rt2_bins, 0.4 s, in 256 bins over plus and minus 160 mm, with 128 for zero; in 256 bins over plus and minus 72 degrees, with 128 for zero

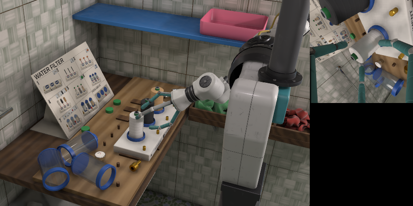R 425 -403 929, 80 11 -59, -40 83 -39, 80, tips 0 -43 200, 44 26 200, -37 23 201. Base. Camera -23 755 1702, 29 -82 -50, -93 -36 5

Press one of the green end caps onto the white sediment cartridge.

0 157 107 140 127 143 127 138 128 128 128 124 126 128 128 127 128 128 128 128
